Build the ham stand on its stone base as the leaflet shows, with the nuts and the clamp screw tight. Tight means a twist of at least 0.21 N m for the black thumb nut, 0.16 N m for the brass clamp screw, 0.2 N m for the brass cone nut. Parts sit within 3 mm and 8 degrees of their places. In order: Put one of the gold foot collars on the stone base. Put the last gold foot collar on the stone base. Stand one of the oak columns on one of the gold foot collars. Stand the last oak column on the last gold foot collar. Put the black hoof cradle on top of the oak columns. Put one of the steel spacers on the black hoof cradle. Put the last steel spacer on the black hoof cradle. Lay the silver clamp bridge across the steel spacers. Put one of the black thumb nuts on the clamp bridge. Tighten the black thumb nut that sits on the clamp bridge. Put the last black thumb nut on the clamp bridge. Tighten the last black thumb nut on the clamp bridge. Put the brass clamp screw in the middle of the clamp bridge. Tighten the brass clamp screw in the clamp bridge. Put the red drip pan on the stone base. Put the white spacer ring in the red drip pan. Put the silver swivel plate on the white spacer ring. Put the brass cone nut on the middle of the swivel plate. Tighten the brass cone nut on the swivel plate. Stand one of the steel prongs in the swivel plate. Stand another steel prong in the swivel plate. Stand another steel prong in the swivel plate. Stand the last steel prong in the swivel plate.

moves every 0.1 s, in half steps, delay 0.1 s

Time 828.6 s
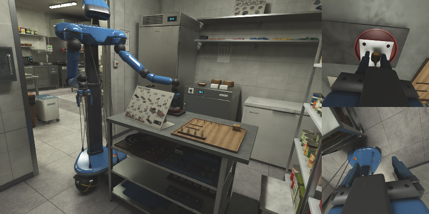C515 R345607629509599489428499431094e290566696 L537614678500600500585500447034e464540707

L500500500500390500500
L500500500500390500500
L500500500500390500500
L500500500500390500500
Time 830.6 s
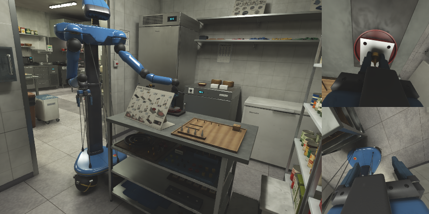C515 R345607629509599489428499431094e290566696 L537614678500600500556500583025e464541707

L500498500500600500500
L500498500500608500500
L500498500500610500500
L498498500500610500500
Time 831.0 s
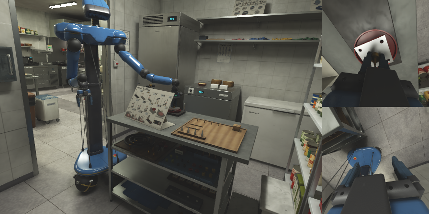C515 R345607629509599489428499431094e290566696 L537614678500600500595500531025e464540707

L498498500500610500500
L498498500500608498500
L498498500500608498500
L498498500500610500500
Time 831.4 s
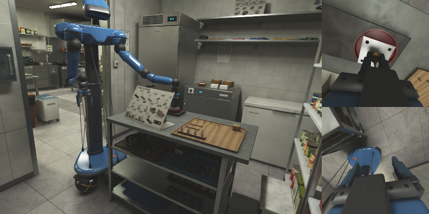C515 R345607629509599489428499431094e290566696 L537614678500600500587500451025e464540707

L498498500500610500500
L496498500500610500500
L496498500500610500500
L496498500500610500500
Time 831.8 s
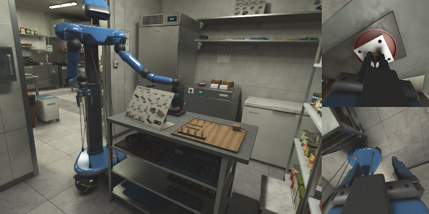C515 R345607629509599489428499431094e290566696 L537614678500600500522500402025e464540707

L496498502500610500500
L496500502500610500500
L496500502500610500500
L496500502500608500500
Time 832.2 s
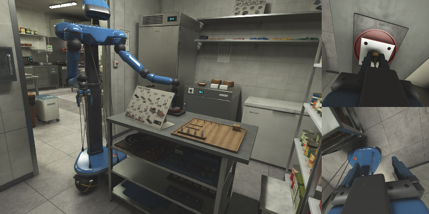C515 R345607629509599489428499431094e290566696 L537614678500600500442500419025e464540707

L496500502502608500500
L498500502502610500500
L498500502500610500500
L498500504500610498500
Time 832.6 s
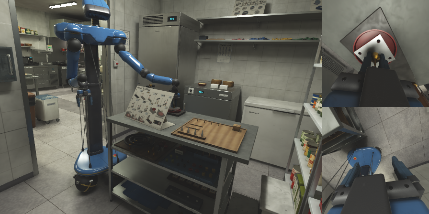C515 R345607629509599489428499431094e290566696 L537614677500600500401500488025e464540707

L498500504500610498500
L498500502500610500500
L500500502502608500500
L500500502500610498500
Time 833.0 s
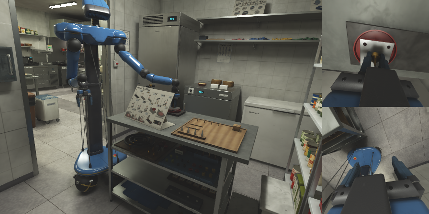C515 R345607629509599489428499431094e290566696 L537614678500600499425500566025e464540707

L500500502500610500500
L500500502500610500500
L500500502500584500500
L500500502500540500500
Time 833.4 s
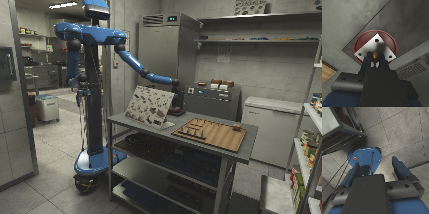C515 R345607629509599489428499431094e290566696 L537614678500600500499500600025e464540707

hold
hold
L500498500500498500510
L500498500500498500509
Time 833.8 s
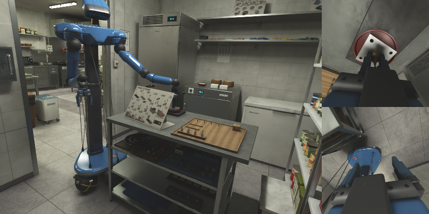C515 R345607629509599489428499431094e290566696 L537614678500600500517500599025e464540707

hold
hold
L500500500500494500500
L500500500500456500500
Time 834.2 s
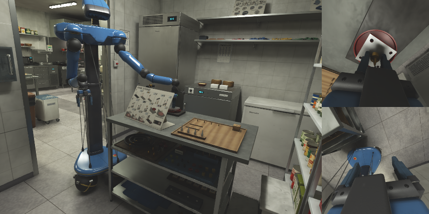C515 R345607629509599489428499431094e290566696 L537614678500600500516500599034e464540707

L500500500500416500500
L500500500500400500500
L500500500500398500500
L498498500500396500500
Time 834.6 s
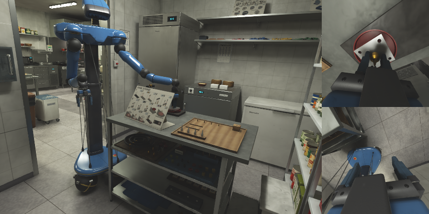C515 R345607629509599489428499431094e290566696 L537614678500600500465500594034e464540707

L498498500500396500500
L500500500500396500500
L500500500500396500500
L500498500500396500500
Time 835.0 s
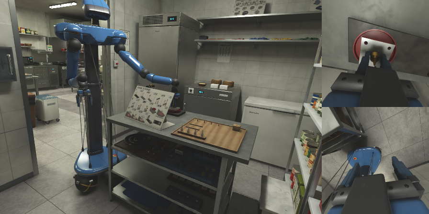C515 R345607629509599489428499431094e290566696 L537614678500600500408500540034e464541707

L500500500500396500500
L500500502500398500500
L500498502500396500500
L500498500498396500500
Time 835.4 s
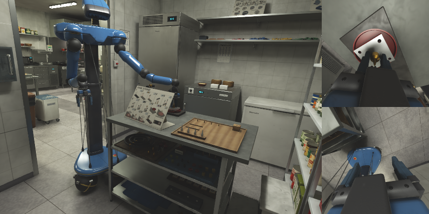C515 R345607629509599489428499431094e290566696 L537614678500600500407500463034e464541707

L500500500498396500500
L500500500500396502500
L500500500500396502500
L500498500500396500500
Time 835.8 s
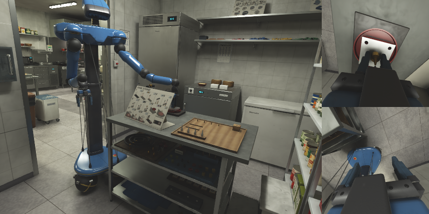C515 R345607629509599489428499431094e290566696 L537614678500600500461500408034e464540707

L498500500500396500500
L498500500500396500500
L500500500500396500500
L500498500500398500500
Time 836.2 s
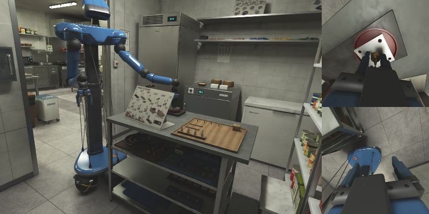C515 R345607629509599489428499431094e290566696 L537614678500600500539500408034e464540707

L500498500500398500500
L500500500500396500500
L500500500500396500500
L500500500500396500500
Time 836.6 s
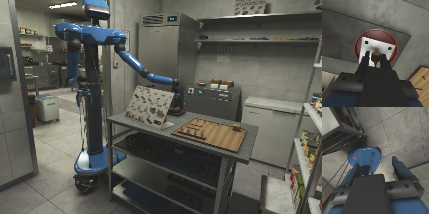C515 R345607629509599489428499431094e290566696 L537614678500600500593500462034e464540707

L500500500500396500500
L500498500500396498500
L500498500500402498500
L498500500500440500500
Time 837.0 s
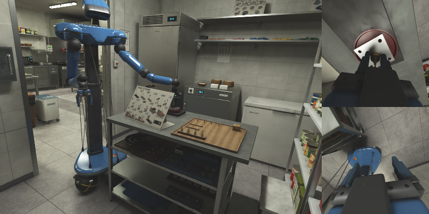C515 R345607629509599489428499431094e290566696 L537614678500600500592500540034e464540707

L500500500500480500500
hold
hold
L500498500500500500466
hold
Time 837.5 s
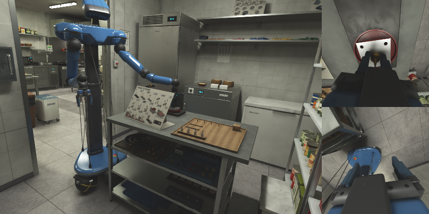C515 R345607629509599489428499431094e290566696 L537614678500600500578500563034e464540707

hold
hold
hold
hold
L498500500500508500500
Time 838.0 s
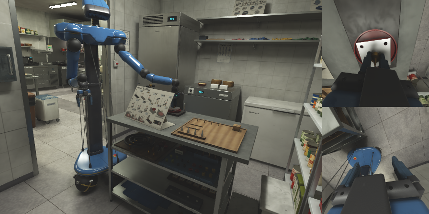C515 R345607629509599489428499431094e290566696 L537614678500600500578500563025e464540707

L498500500500542500500
L498500500500580500500
L498500500500598500500
L498500500500600500500
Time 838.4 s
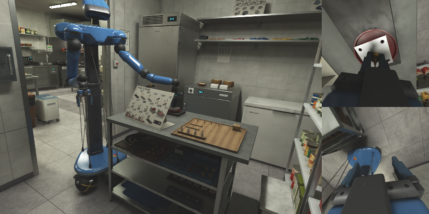C515 R345607629509599489428499431094e290566696 L537614678500600500594500535025e464540707

L498500500500600500500
L498500500500600500500
L498500500500602500500
L498500500500602500500
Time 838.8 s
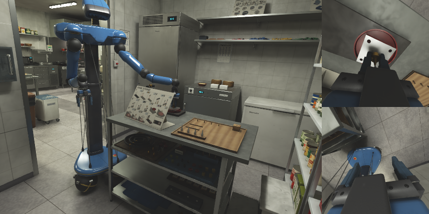C515 R345607629509599489428499431094e290566696 L537614678500600500592500461025e464540707

L498500500500600500500
L498500500500600500500
L498500500500600500500
L498500500500600500500
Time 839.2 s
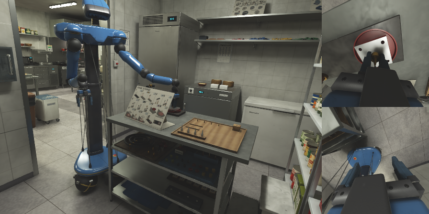C515 R345607629509599489428499431094e290566696 L537614678500600500539500408025e464540707

L498500502500600500500
L498500502500602500500
L498500502500602500500
L498500502500602500500
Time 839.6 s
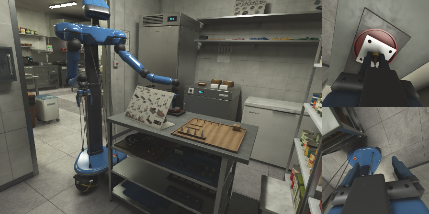C515 R345607629509599489428499431094e290566696 L537614678500600500464500407025e464540707

L498500500500604498500
L500500500500596498500
L500500498500560500500
hold
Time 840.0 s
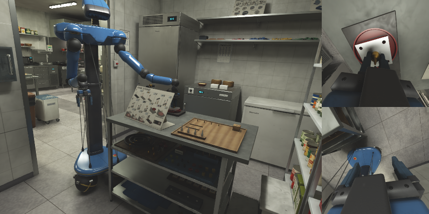C515 R345607629509599489428499431094e290566696 L537614678500600500410500456026e464541708

hold
L500500498500502500500
hold
hold
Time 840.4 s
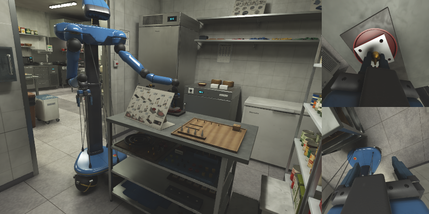C515 R345607629509599489428499431094e290566696 L537614678500600500407500464025e464540707

L500500498500500500510
L500500498500500500509
hold
hold
hold
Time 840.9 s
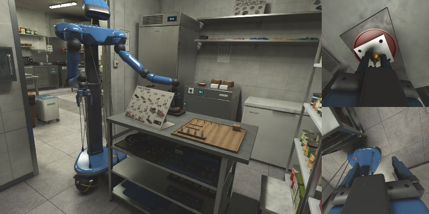C515 R345607629509599489428499431094e290566696 L537614678500600500407500464035e464540707

hold
hold
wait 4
L500500500500494500500
L500500500500454500500
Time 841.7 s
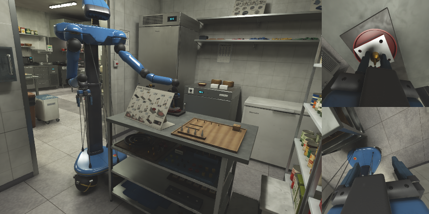C515 R345607629509599489428499431094e290566696 L537614678500600500407500464034e464540707

L500498500500412500500
L498498500500396500500
L498500500500392500500
L500500502500390500500
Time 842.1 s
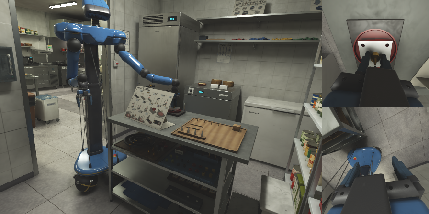C515 R345607629509599489428499431094e290566696 L537614678500600500439500421034e464540707

L500498500500390500500
L500498500500390500500
L500500500498392500500
L500500500498392500500
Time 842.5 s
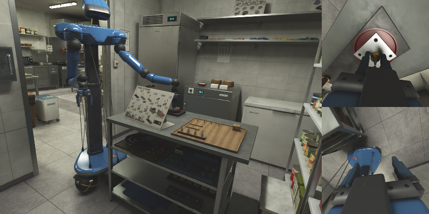C515 R345607629509599489428499431094e290566696 L537614678500600500518500402034e464540707

L500500500500390500500
L500498500500390500500
L500498500500400500500
L500500500500438500500
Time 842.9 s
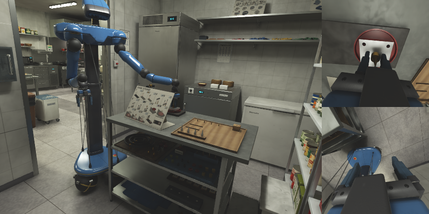C515 R345607629509599489428499431094e290566696 L537614678500600500585500447034e464540707

L500500500500478500500
hold
hold
L500498500500500500466
hold
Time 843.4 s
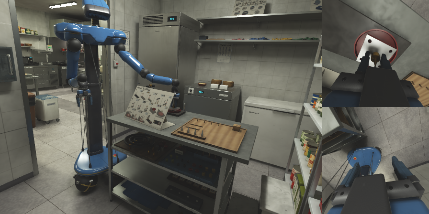C515 R345607629509599489428499431094e290566696 L537614678500600500596500472034e464540707

hold
hold
hold
hold
L498500502500508500500
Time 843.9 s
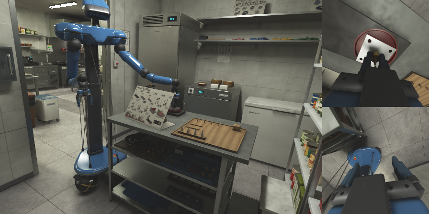C515 R345607629509599489428499431094e290566696 L537614678500600500596500473025e464540707

L498500502500548500500
L498500500500590500500
L498500500500608500500
L498500500500610500500
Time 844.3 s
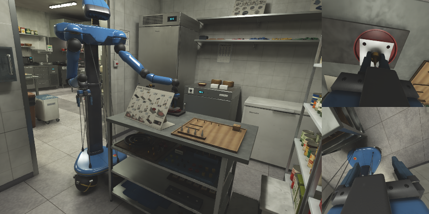C515 R345607629509599489428499431094e290566696 L537614678500600500575500434026e464540707

L498500502500610500500
L498500500500612500500
L498500500500612500500
L500500502500612500500
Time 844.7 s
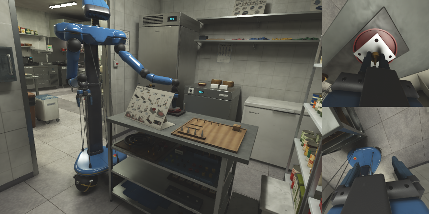C515 R345607629509599489428499431094e290566696 L537614678500600500502500400026e464540707

L500500500500612500500
L500500500500612498500
L500500500500612500500
L500500500500604500500
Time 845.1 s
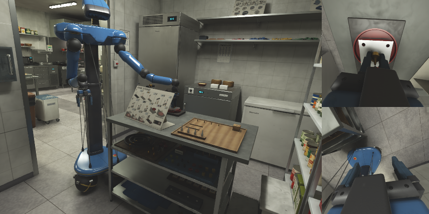C515 R345607629509599489428499431094e290566696 L537614678500600500427500432026e464541707

L500500500500564500500
L500500500500524500500
hold
hold
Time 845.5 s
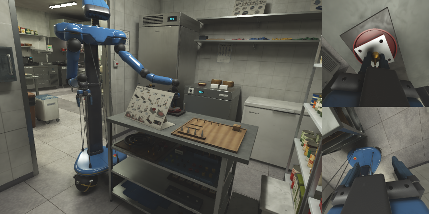C515 R345607629509599489428499431094e290566696 L537614678500600500407500464025e464540707

L500500500500500500510
L500500500500500500509
hold
hold
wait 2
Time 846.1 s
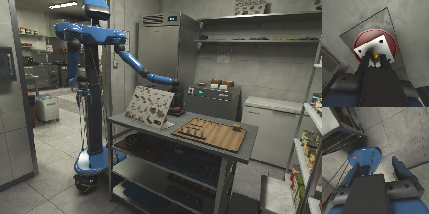C515 R345607629509599489428499431094e290566696 L537615678500600500407500465034e464540707

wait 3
L498498500500492500500
L498498500500454500500
L500500500500414500500
L500500500500394500500
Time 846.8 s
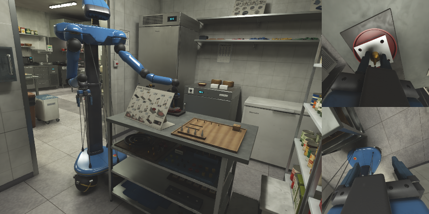C515 R345607629509599489428499431094e290566696 L537614678500600500413500451034e464540707

L500498500500390500500
L500498500500390500500
L500500500500392500500
L500500500500392500500
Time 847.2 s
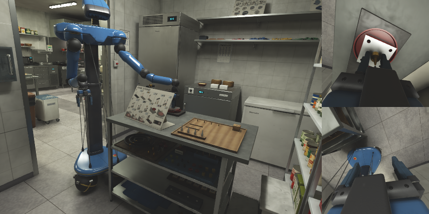C515 R345607629509599489428499431094e290566696 L537614678500600500477500403034e464540707

L500498500500390500500
L500498500500390500500
L500500500498392500500
L500500500498392500500
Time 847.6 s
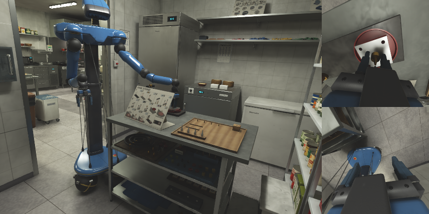C515 R345607629509599489428499431094e290566696 L537614678500600500556500417034e464540707

L500500502500390500500
L500498500500390500500
L500498500500392500500
L498500500500390500500
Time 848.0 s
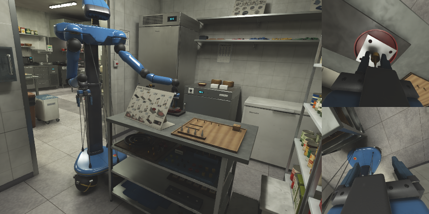C515 R345607629509599489428499431094e290566696 L537614678500600500599500486034e464540707

L500500500500390500500
L500500500500392500500
L500498500500400500500
L500498500500436500500
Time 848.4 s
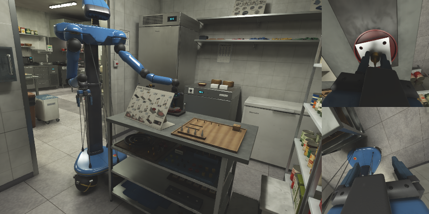C515 R345607629509599489428499431094e290566696 L537614678500600500577500564034e464540707

hold
hold
hold
L498500500500500500466
hold
